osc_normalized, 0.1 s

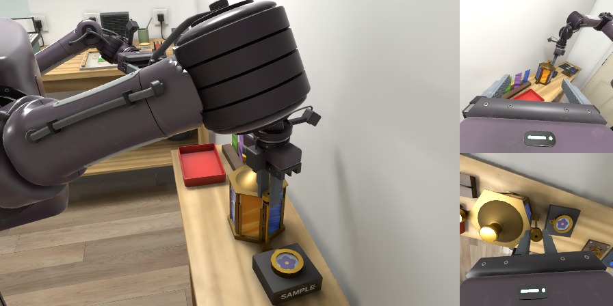R 475 -169 1002, 0 0 -100, 13 -99 0, 24. L 428 298 1106, 41 -90 -14, -89 -43 17, 110. Base. Camera 148 -655 1449, 38 76 -52, 89 -45 -1

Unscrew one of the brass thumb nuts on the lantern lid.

[0.000, 0.000, 0.000, 0.000, 0.001, 0.296, 1.00, 0.000, 0.000, 0.000, 0.000, 0.000, 0.000, -1.00, 0.000, 0.000, 0.000]
